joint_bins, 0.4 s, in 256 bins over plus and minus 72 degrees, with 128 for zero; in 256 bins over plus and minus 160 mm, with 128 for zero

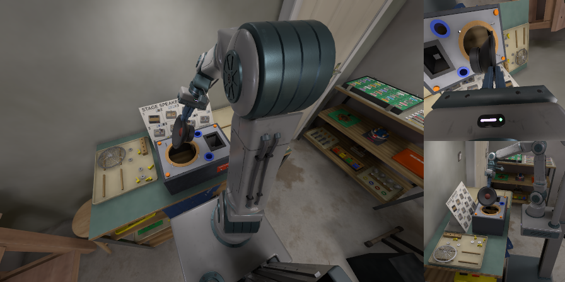R joints 24 4 13 113 31 68 -15, 459 30 1200, 7 49 -87, 14 86 49, 5. Torso joints 592. Base. Camera -6 118 1599, 58 -27 -77, -42 -91 0

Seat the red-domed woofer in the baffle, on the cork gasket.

123 125 133 136 130 124 124 11 128 128 128 128
